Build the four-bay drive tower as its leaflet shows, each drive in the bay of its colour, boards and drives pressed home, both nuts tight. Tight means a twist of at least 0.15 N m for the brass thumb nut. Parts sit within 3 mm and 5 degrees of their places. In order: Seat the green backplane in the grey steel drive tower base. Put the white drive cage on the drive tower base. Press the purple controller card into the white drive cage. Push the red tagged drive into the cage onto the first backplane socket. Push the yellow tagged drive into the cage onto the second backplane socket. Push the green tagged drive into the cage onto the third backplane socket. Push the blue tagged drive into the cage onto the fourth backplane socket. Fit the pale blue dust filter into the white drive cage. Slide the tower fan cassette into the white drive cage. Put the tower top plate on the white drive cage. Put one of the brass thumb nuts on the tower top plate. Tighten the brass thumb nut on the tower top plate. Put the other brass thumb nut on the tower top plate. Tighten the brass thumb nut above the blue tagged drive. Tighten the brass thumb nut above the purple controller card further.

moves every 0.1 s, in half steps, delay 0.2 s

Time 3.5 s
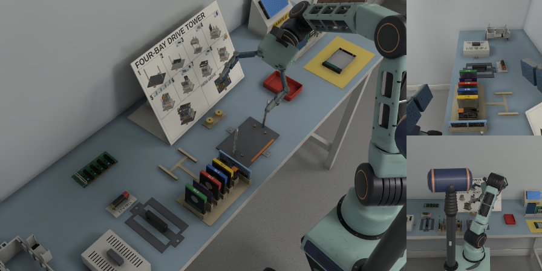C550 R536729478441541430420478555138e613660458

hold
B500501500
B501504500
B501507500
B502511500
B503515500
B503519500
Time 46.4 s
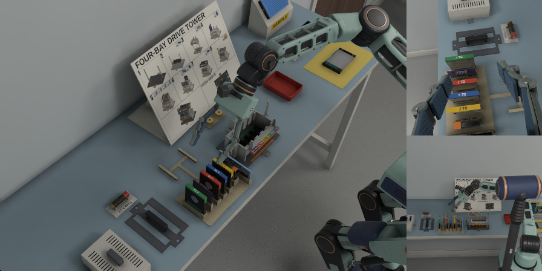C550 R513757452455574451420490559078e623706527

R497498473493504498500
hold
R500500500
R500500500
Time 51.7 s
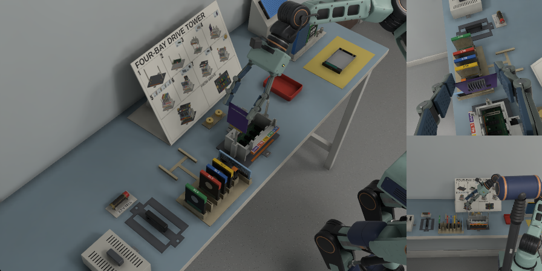C550 R537743483454570446424499565068e651706546

R509576516
R503564503
R501548501
R500524500
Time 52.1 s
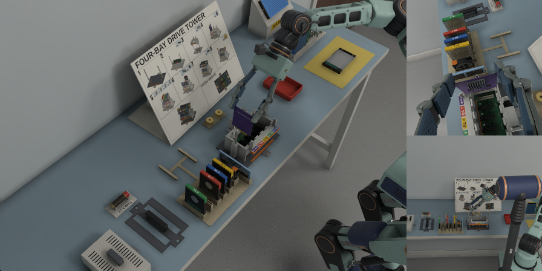C550 R541757490454571446424500564068e658714552

hold
hold
hold
R499512499
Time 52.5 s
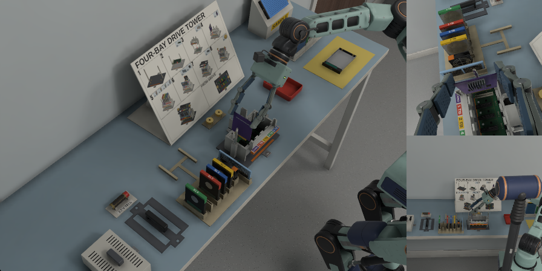C550 R541762490454571446424500564068e658717552

R500526497
R501530499
R501530501
R500538500
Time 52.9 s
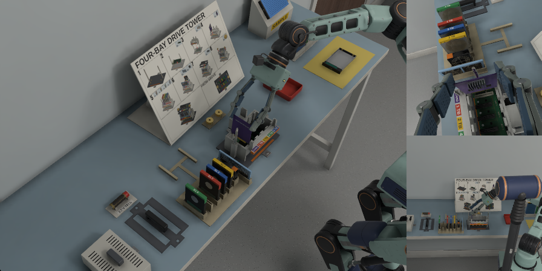C550 R541765490454571446424500564068e657718553

R499546499
R500538500
R500526500
R500524500503500500500
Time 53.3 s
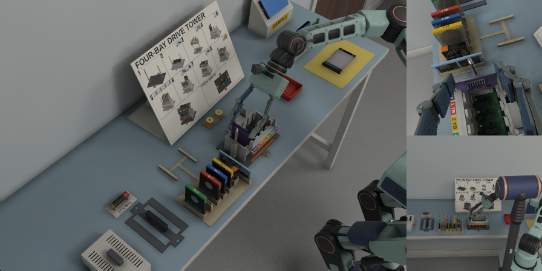C550 R541774490454571446424500564069e657722554

R500534500
R499544501
R499550501
R500550500
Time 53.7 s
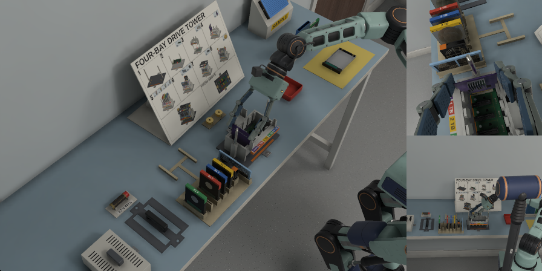C550 R541775490453570445424500565069e657724554

hold
hold
R499528499
R497512500
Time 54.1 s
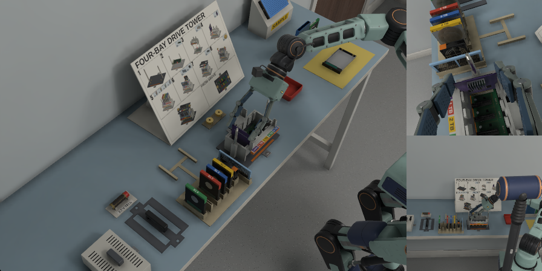C550 R541776490453568444424500565068e658726554

R499504499
R500498500
R499496501
hold
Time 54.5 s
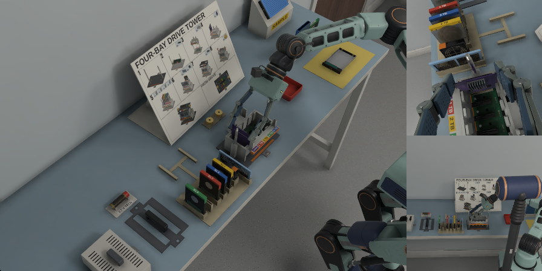C550 R541776490454570446423500564068e657724554

hold
R499498499
R499500499501500501512
hold
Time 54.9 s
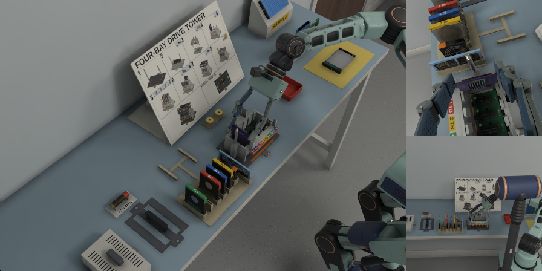C550 R541776490455571446423500564068e657723554

hold
R500504500
hold
hold
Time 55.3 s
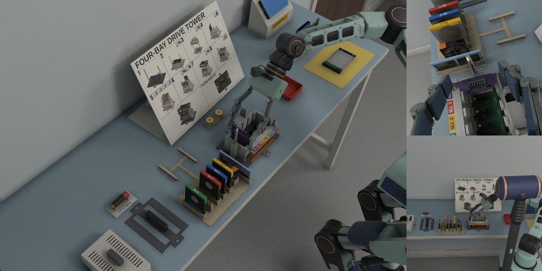C550 R541775490454571446423499564081e657723554

R500482500
R500458497
R496434493
R490430480500500500505
R471452451
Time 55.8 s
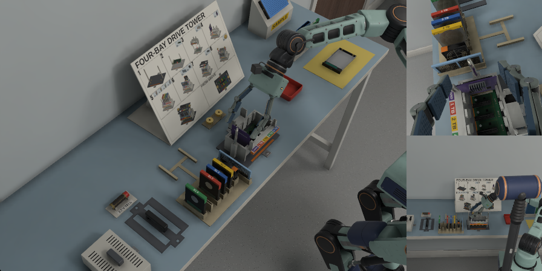C550 R541771490454571446423499564081e657721553

R457484423
R450500410
R450500410
R449498409
